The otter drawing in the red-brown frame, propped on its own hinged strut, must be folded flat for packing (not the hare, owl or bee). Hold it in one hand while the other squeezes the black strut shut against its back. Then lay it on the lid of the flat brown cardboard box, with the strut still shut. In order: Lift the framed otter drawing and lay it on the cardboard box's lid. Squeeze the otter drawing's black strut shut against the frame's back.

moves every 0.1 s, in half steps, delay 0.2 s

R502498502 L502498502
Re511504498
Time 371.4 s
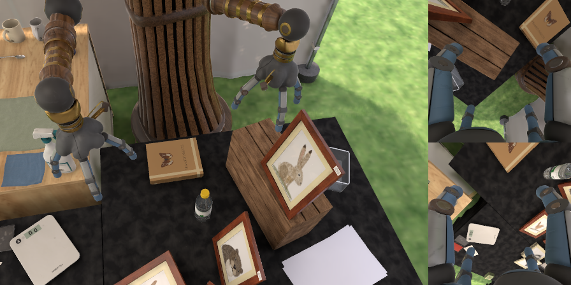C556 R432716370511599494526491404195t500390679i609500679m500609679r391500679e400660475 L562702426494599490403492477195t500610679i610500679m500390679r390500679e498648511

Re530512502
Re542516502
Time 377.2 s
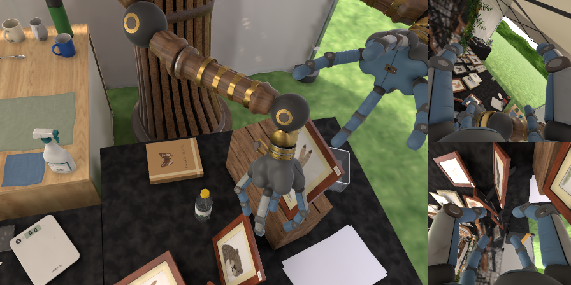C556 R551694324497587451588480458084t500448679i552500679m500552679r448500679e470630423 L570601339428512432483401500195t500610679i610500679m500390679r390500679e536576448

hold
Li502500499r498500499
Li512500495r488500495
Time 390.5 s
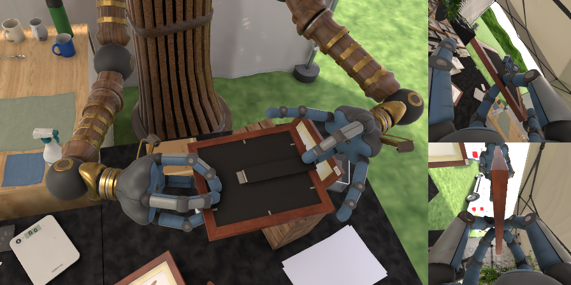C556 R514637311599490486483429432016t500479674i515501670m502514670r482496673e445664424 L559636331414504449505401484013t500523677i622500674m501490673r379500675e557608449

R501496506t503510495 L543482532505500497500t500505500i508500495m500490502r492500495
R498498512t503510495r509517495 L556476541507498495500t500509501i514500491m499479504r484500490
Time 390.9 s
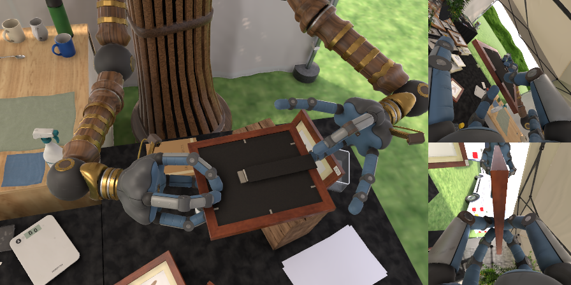C556 R515637312599490487483429432016t500479674i515500670m502514670r482496673e445664425 L565634335415507448504402481025t500528677i627500671m501483674r374500672e556607448

R485520570496508501500t503509495 L526486523505502497500i509500492m500491502r491500493
R479528590494510501500t503509495 L510492512i506500495r494500495
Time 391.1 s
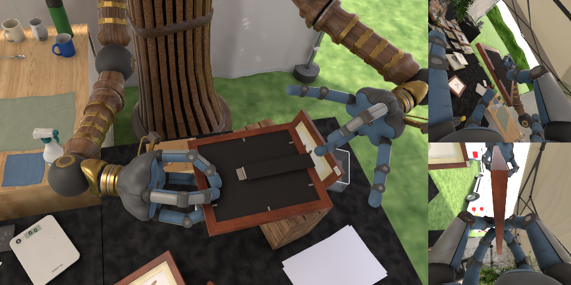C556 R514638315598490486483428433016t500479674i515500670m502514670r482496673e445666426 L571631339415510448502402478053t500537678i637500665m500464677r362500664e556604448

R476532599492512501500t503509495 L503496507500500500500i504500497
R473534601491510504500t503509495
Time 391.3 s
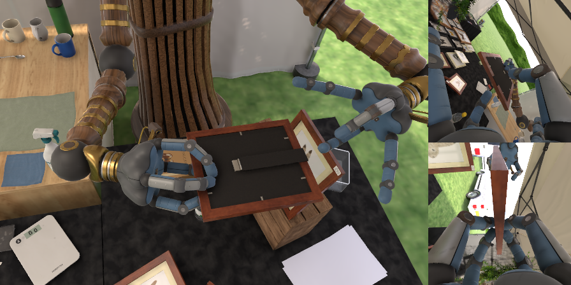C556 R512641323598491482481426435016t500479674i515500670m502514670r482496673e444674434 L573631341415512448501403477060t500540678i643500660m500460678r356500660e557603448

R473534601491508506500t503509495
R473534601490508508500t503509495
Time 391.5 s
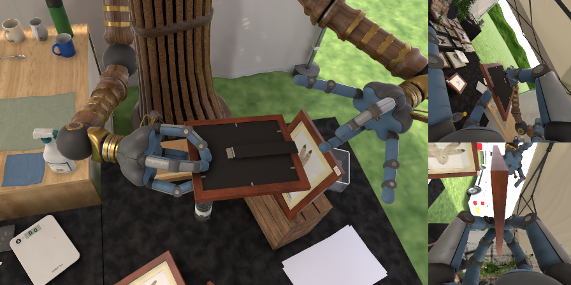C556 R509646334597492477479424439016t500479674i515500670m502514670r482496673e444682446 L573631341415511448501403477060t500540678i646500658m500460679r355500658e557603448

R473536601490508512500t503510495
R474538599491506517500t503509496
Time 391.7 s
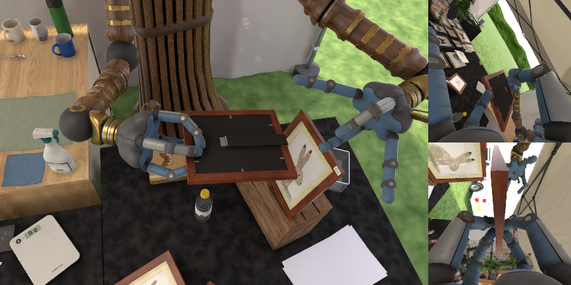C556 R506650344596495473480421442016t500479674i515500670m502514670r482496673e442688458 L573631341415511448501403477060t500540678i646500658m500460679r354500658e557603448

R474540597492504521500t503509496
R473538593491500525500t503509495
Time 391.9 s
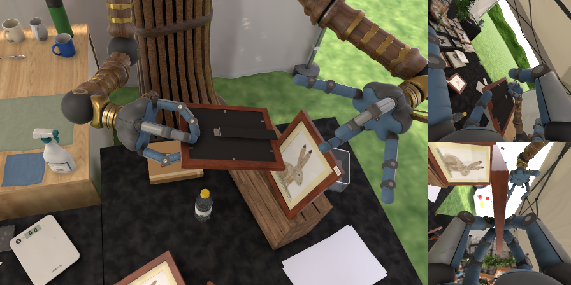C556 R502654355595501470484417446016t500479674i515500670m502514670r482496673e441693470 L573631341415511448501403477060t500540678i646500658m500460679r354500658e557603448

R474538587491498529500t503510495i479487483
R476538577490496533500t503509495
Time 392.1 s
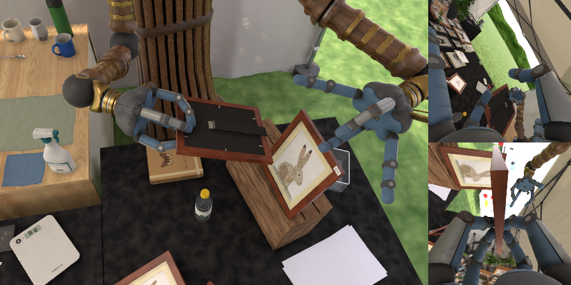C556 R499659365594509468491414449016t500478674i515500670m502514670r482496673e440696481 L573631341415511448501403477060t500540678i646500658m500460679r354500658e557603448

R479538567492494533500t503509496
R483534558494492533500t503509496
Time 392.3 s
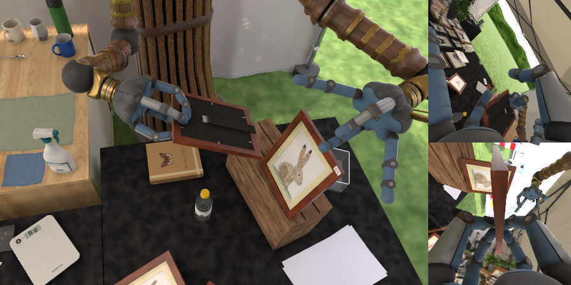C556 R496664374593519467501412453016t500479674i515500670m502514670r482496673e439698489 L573631341415511448501403477060t500540678i646500658m500460679r354500658e558603448

R485532550493492535500t503509495
R488530543491490535500t503510495
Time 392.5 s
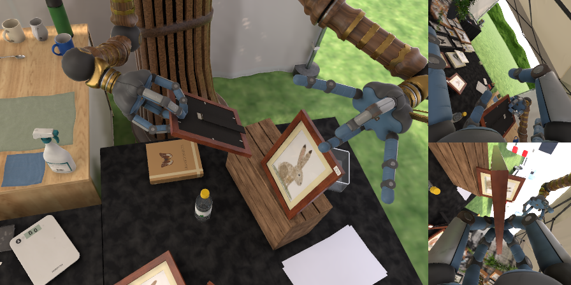C556 R494668381590530468514411456016t500478674i515500670m502514670r482496673e439698494 L573631341415511448501403477060t500540678i646500658m500460679r354500658e558603448

R491530537492488533500t503510495
R491528535492488533500t503510495
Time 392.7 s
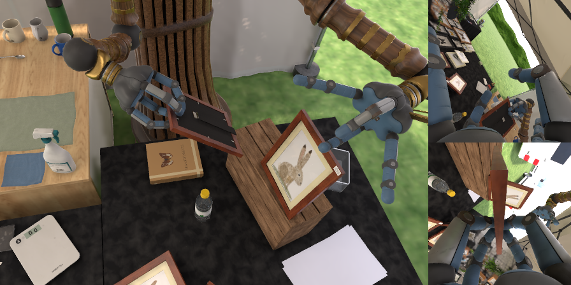C556 R492673386586541469527413459016t500479674i515500670m502514670r482496673e439698496 L573631341415511448501403477060t500540678i646500658m500460679r354500658e558603448

R492528533492488533500t503510495
R495528529490488533500t503510495
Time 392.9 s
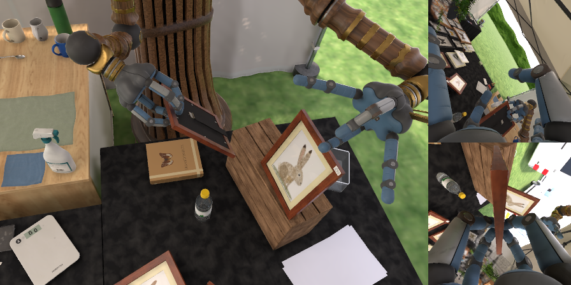C556 R491676390581551471540416464016t500479674i515500670m502514670r482496673e439699497 L573631341415511448501403477060t500540678i646500658m500460679r354500658e558603448

R495528528488488532500t503510495
R497526530488486532500t503510495
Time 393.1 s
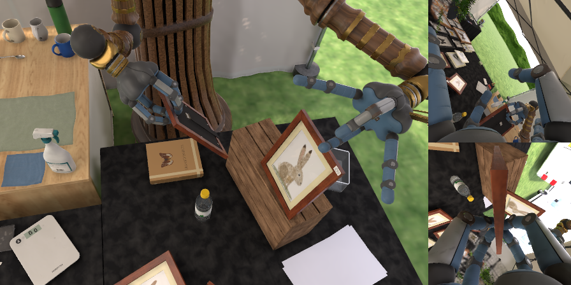C556 R490680393575560473552421469016t500479674i515500670m502514670r482496673e439699497 L573631341415511448501403477060t500540678i646500658m500460679r354500658e558603448

R497528530488486532500t503510495
R497528528486486530500t503510495
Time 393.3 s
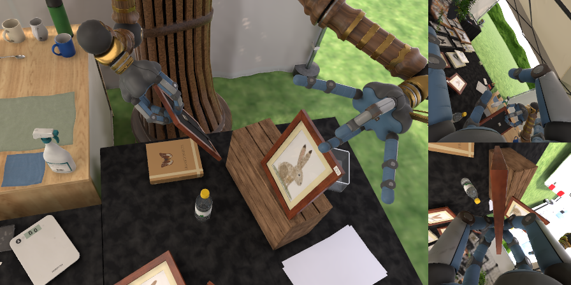C556 R489684396568568473563427475016t500478674i515500670m502514670r482496673e439699499 L573631341415511448501403477060t500540678i646500658m500460679r354500658e558603448

R497528526484484530500t503510495
R497528526484484530500t503510495
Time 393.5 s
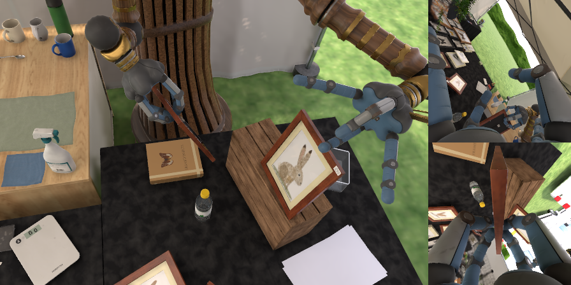C556 R488688399561575472573434483016t500478674i515500670m502514670r482496673e439699500 L573631341415511448501403477060t500540678i646500658m500460679r354500658e558603448

R497528526485484528500t503510495
R499530528483484527500t503510495
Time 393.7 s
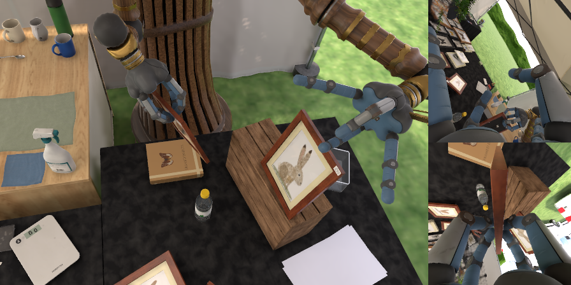C556 R488692401554579471581442492016t500478674i515500670m502514670r482496673e439699503 L573631341415511448501403477060t500540678i646500658m500460679r354500658e558603448

R499530528479484527500t503510495
R499530528479484525500t503510494
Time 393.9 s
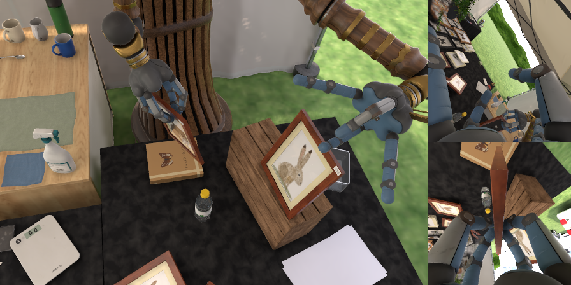C556 R487695404547583469587451500016t500478675i515501670m502514670r482496673e439699507 L573631341415511448501403477060t500540678i646500658m500460679r354500658e558603448

R499530528479484525500t503510494r510517494
R498532530477484524500t503510495e484490566
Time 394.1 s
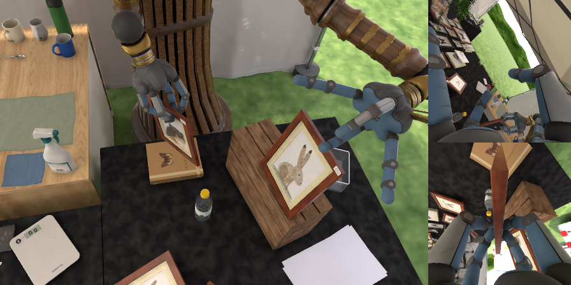C556 R487699406540585465591460509016t500478675i515501670m501514670r482496673e438699513 L573631341415511448501403477060t500540678i646500658m500460679r354500658e558603448

R498534530475482524500t503510495e480486574
R498534530476482522500t503510495
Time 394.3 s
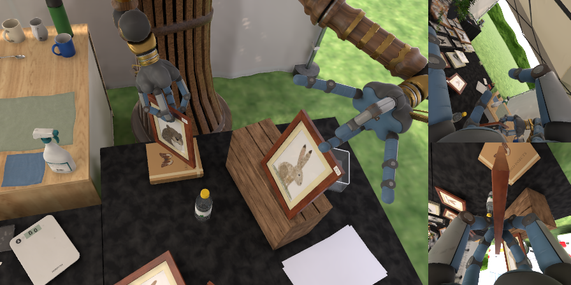C556 R486703409535585461594470518016t500479674i515501670m501514670r482496673e436698520 L573631341415511448501403477060t500540678i646500658m500460679r354500658e558603448

R498534530476482520500t503510494r510518494
R498534530474482520500t503510494
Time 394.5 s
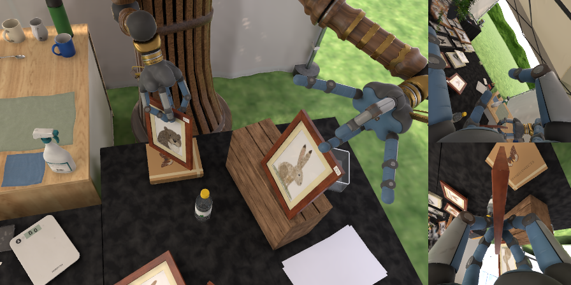C556 R486707412530584455594481527016t500479675i515501670m501514670r482495673e433696529 L573631341415511448501403477060t500540678i646500658m500460679r354500658e558603448

R498536532472482519500t503510494
R498536532470482517500t503510494i480485483r511518493
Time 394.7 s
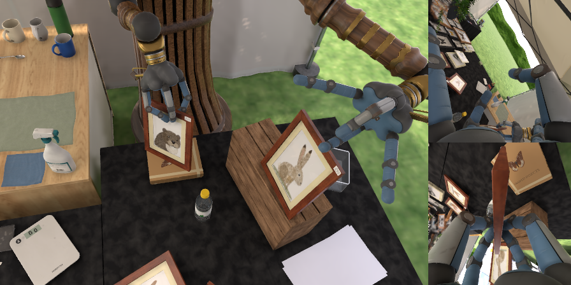C556 R486711414527582450593491535016t500479675i515501670m501514670r482495673e430694537 L573631341415511448501403477060t500540678i646500658m500460679r354500658e558603448

R498538532471482515500t503510495
R498538532471480513500t503510495
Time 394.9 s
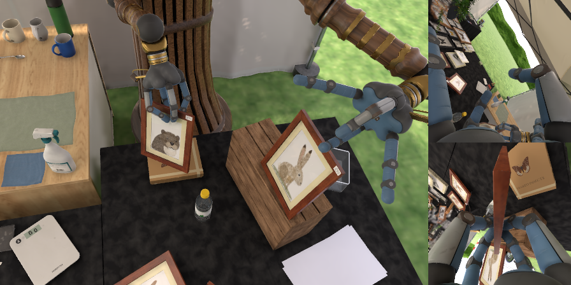C556 R485716417525578443591501542016t500479675i515501670m501514670r481495673e425690545 L573631341415511448501403477060t500540678i646500658m500460679r354500658e558603448

R498538532469480513500t503510495i480485484r512519493
R496538532469480513500t503510494
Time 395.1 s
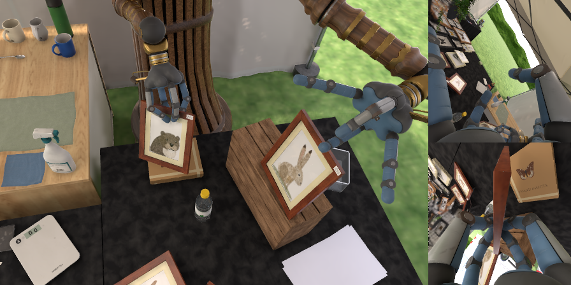C556 R485720420526573437587511548016t500479675i515501670m500514669r481495674e419686553 L573631341415511448501403477060t500540678i646500658m500460679r354500658e558603448

R496540534470480511500t503510494m489481484r513520492
R496540534468480508500t503510494i481484484
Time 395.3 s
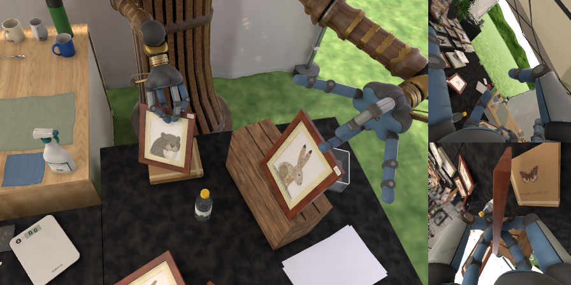C556 R485724423527567431582521553016t500479675i515502670m500514669r481494674e413681560 L573631341415511448501403477060t500540678i646500658m500460679r354500658e558603448

R496540534468480508500t503510494
R495542536468480506500t503510494
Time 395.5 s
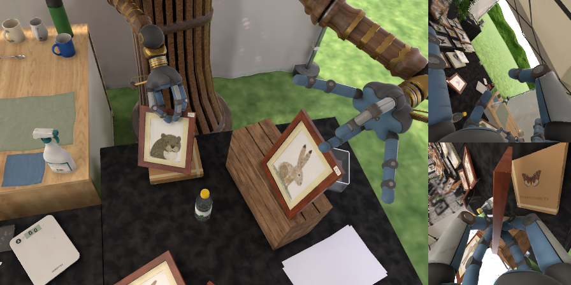C556 R485729426531561427577530557016t500479675i515502670m500514669r481494674e408676564 L573631341415511448501403477060t500540678i646500658m500460679r354500658e558603448

R495542536469480504500t503510494i481484485r513521491
R496542534469478504500t503509494
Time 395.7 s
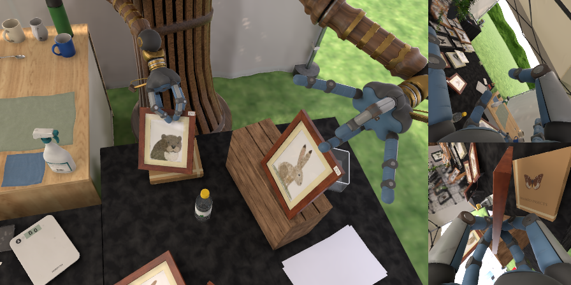C556 R485733430535553423571539559016t500479675i515502670m499514669r481494674e404673568 L573631341415511448501403477060t500540678i646500658m500460679r354500658e558603448

R498542534467478502500t503509494r514521490
R498542534467478500500t503509494i482483485
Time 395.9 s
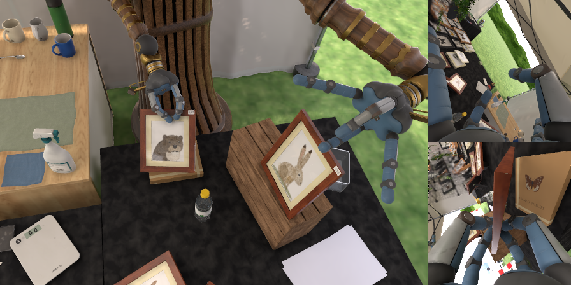C556 R484738433540545420565547559016t500479675i515502670m499514669r480494674e404670571 L573631341415511448501403477060t500540678i646500658m500460679r354500658e558603448

R495542536467478500500t503509495
R496542534467478500500t503509495i482483486
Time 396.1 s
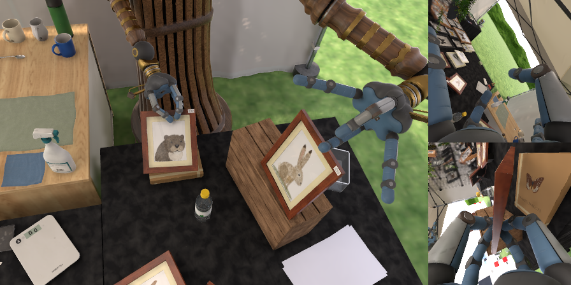C556 R484743437547535419560554559016t500479674i515502670m499514669r480494674e405669574 L573631341415511448501403477060t500540678i646500658m500460679r354500658e558603448

R498540532470478498500t503509495m491481484r515522490
R497530526476482498500t503509495
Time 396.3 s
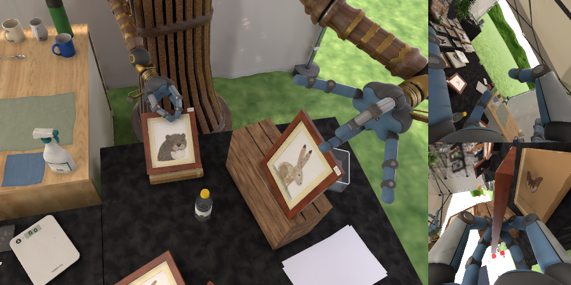C556 R484747441554526420555561557016t500479675i515502669m499514669r480494674e408669575 L573631341415511448501403477060t500540678i646500658m500460679r354500658e558603448

R498520522482488499500t503509495
R500510512488494498500t503509495i483482487
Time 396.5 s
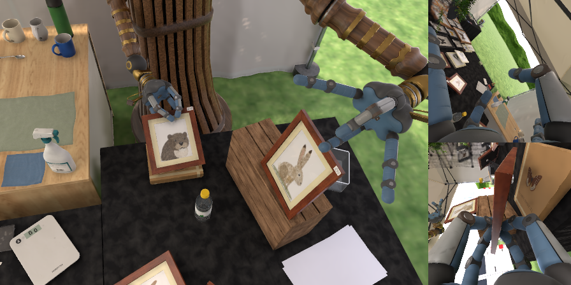C556 R484752444560518422551566555016t500479675i514502669m499514669r480493674e411671573 L573631341415511448501403477060t500540678i646500658m500460679r354500658e558603448

Rt503509495
Rt503509495
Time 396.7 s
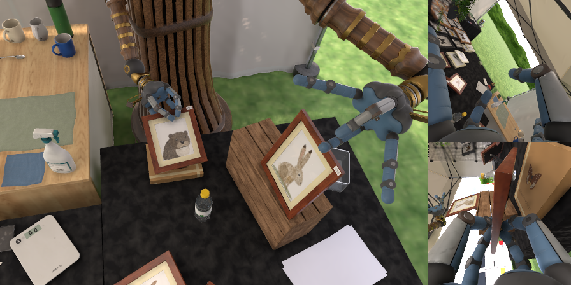C556 R484754446563514424549569553016t500478675i514502669m499514669r480493674e412673571 L573631341415511448501403477060t500540678i646500658m500460679r354500658e558603448

R500496500t503510495
R500496502498500502500t503510495r516523489
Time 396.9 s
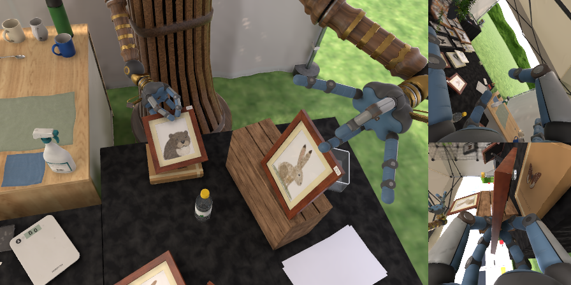C556 R484754446564513424550569553016t500478675i515502669m499514669r480493674e412673571 L573631341415511448501403477060t500540678i646500658m500460679r354500658e558603448

R500496502496500501500t503509494
R502496502496500501500t503509494
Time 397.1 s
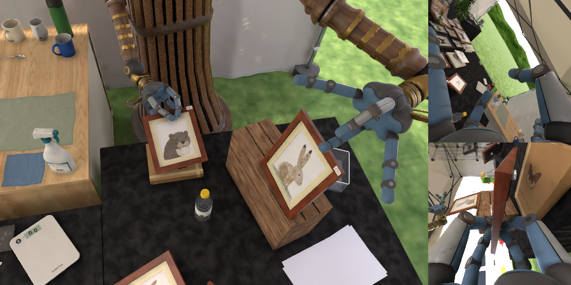C556 R484754446564513424550569553016t500479675i515502669m499514669r480493674e412673571 L573631341415511448501403477060t500540678i646500658m500460679r354500658e558603448

R502498502496500501500t503509494m492481484 L500498502
R500498502t503509495
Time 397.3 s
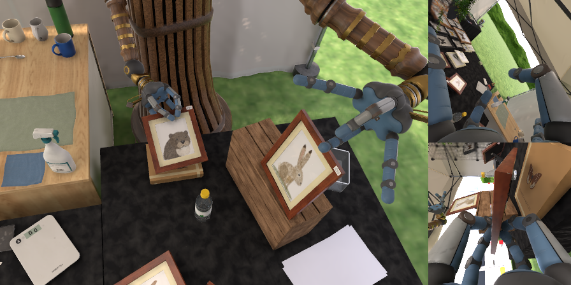C556 R484754446564513424549569553016t500479675i515502669m499514669r480493674e412673571 L573631341415511448501403477060t500540678i646500658m500460679r354500658e558603448

Rt503509495
Rt503509495i484482488
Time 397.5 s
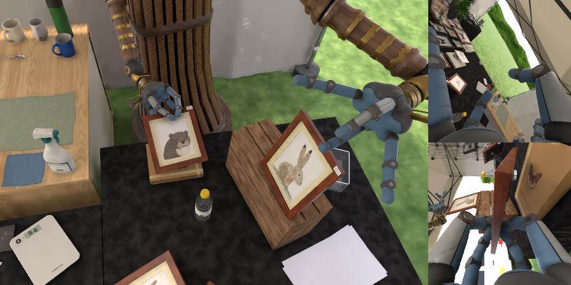C556 R484754446564513424549570552016t500478675i515502669m499514669r480493674e413673571 L573631341415511448501403477060t500540678i646500658m500460679r354500658e558603448

Rt503509495
R500504502498500502500t503509495
R500516502500500502500t503509495
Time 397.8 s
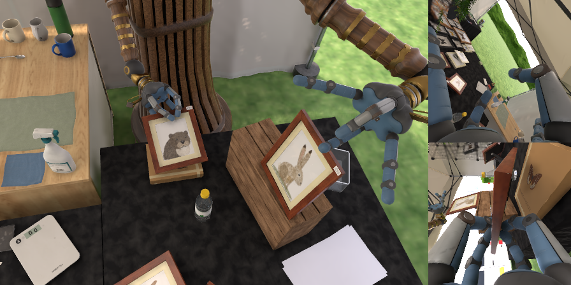C556 R484754446564513424549570552016t500478675i515502669m499514669r480493674e413673571 L573631341415511448501403477060t500540678i646500658m500460679r354500658e558603448

R498526500501500504500t503509495r517523489
R498534500503500505500t503509495m493481485
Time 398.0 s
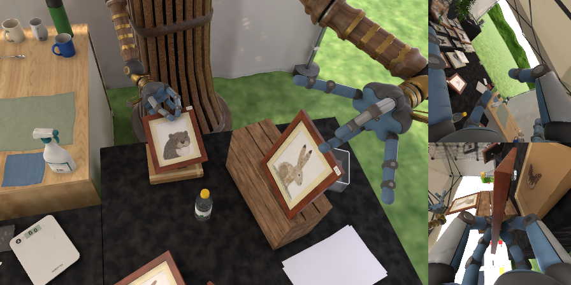C556 R484754446564513424548570553016t500478675i515502669m499514669r480493674e413674571 L573631341415511448501403477060t500540678i646500658m500460679r354500658e558603448

R498536502505502505500t503510495
R497536504505502507500t503510495
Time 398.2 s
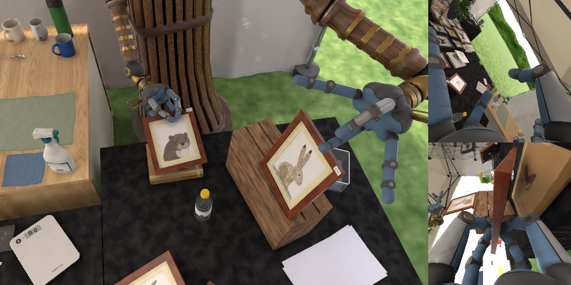C556 R484758446563515424547570554016t500478675i515502669m499514669r480493674e413674570 L573631341415511448501403477060t500540678i646500658m500460679r354500658e558603448

R498532502503500507500t503509495r516523489
R496534499505500505500t503509495i483482487m491480484
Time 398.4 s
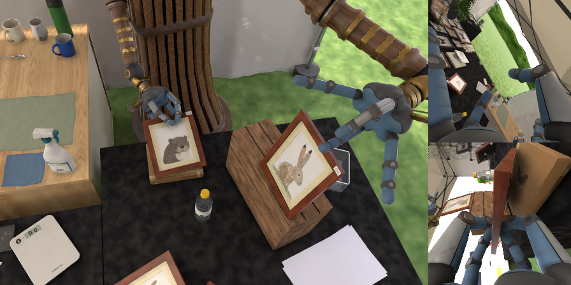C556 R483762446563518424546569555016t500479675i515502670m499514669r480494674e414676568 L573631341415511448501403477060t500540678i646500658m500460679r354500658e558603448

R496532499505502505500t503509495r514521491
R498532502505502505500t503509495m490479483r513521491
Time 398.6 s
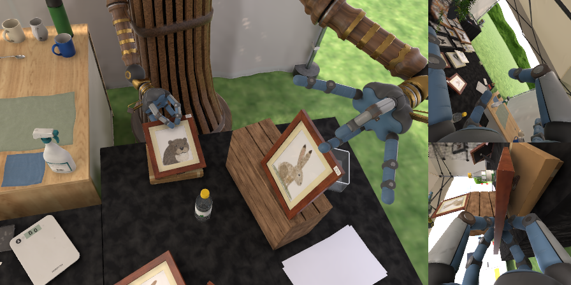C556 R483766446562521424545569556016t500479675i515501670m501514669r482495673e414677567 L573631341415511448501403477060t500540678i646500658m500460679r354500658e558603448

R500528502507500507500t503509495i482483485m489479483
R498524500t503509495i481484485
